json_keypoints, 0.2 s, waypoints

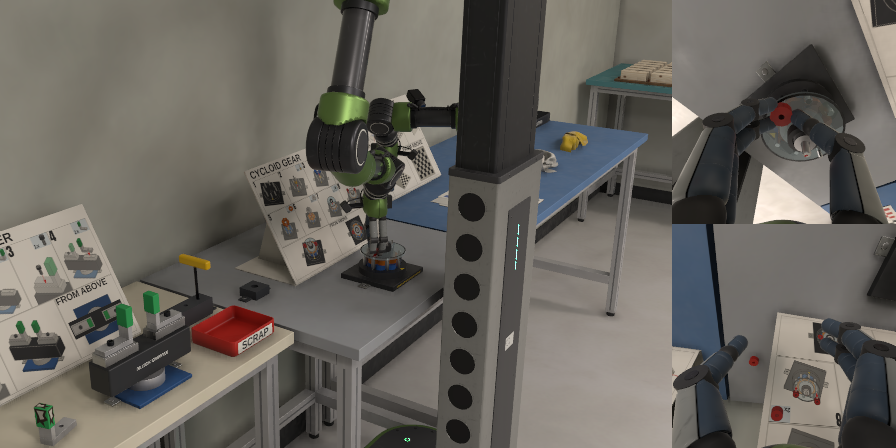R 290 -219 133, 0 0 -100, -26 97 0, 81, tips 0 -50 145, 12 49 147, -12 48 147. L 163 53 86, 0 0 -100, 72 -69 0, 14, tips 0 15 144, 12 -16 146, -12 -15 146. Base. Camera -832 1705 856, 52 -78 -35, -83 -56 0
{"right": {"points": [289.8, -219.5, 253.0, 303.6, -268.0, 132.9, 277.0, -170.2, 133.2], "thumb": [0.0, -50.0, 145.4], "index": [11.5, 48.7, 146.6], "middle": [-11.5, 48.3, 146.6]}, "left": {"points": [163.2, 52.7, 205.7, 175.5, 41.5, 85.7, 151.2, 64.7, 85.7], "thumb": [0.0, 15.3, 144.2], "index": [11.5, -15.7, 146.2], "middle": [-11.5, -15.2, 145.6]}, "base": [0.0, 0.0, 0.000]}

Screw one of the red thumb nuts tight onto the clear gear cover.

{"right": {"points": [288.8, -219.1, 253.4, 302.9, -267.6, 133.4, 276.2, -170.3, 133.4], "thumb": [0.0, -50.2, 145.4], "index": [11.5, 47.9, 146.7], "middle": [-11.5, 48.6, 146.6]}, "left": {"points": [163.5, 55.3, 206.0, 170.7, 47.8, 86.1, 156.8, 62.3, 86.0], "thumb": [0.0, -6.7, 133.4], "index": [11.5, 3.4, 138.1], "middle": [-11.5, 0.6, 138.9]}, "base": [-0.2, -0.1, 0.000]}
